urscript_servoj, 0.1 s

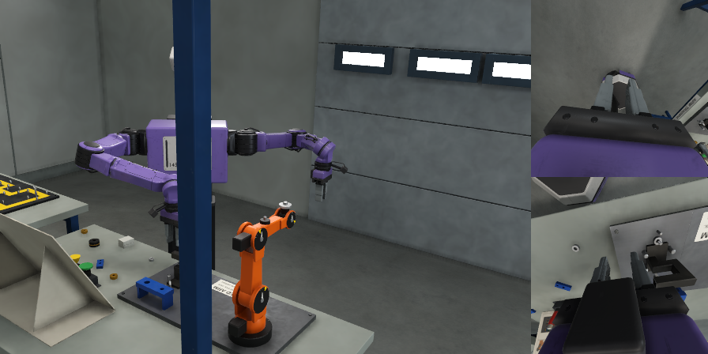R joints 95 25 73 103 -63 -89 -37, 448 -37 123, 1 0 -100, 64 77 1, 40. L joints 97 128 90 123 -50 -119 -89, 246 550 215, 0 -1 -100, 82 -57 1, 26. Torso joints 747. Base. Camera 2165 109 925, -95 10 -31, 10 99 3
servoj([1.6645, 0.4428, 1.2762, 1.8014, -1.1043, -1.5497, -0.6409]) # right
rq_move(148) # right
servoj([1.6921, 2.2301, 1.5715, 2.1449, -0.8650, -2.0851, -1.5578]) # left
rq_move(186) # left
set_torso([0.747])
set_base([0.000, 0.000, 0.0000])

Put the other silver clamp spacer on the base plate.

servoj([1.7196, 0.6395, 1.2212, 2.0518, -1.1316, -1.5374, -0.5992]) # right
servoj([1.6930, 2.2305, 1.5698, 2.1461, -0.8678, -2.0838, -1.5580]) # left
set_base([0.000, 0.000, -0.0001])
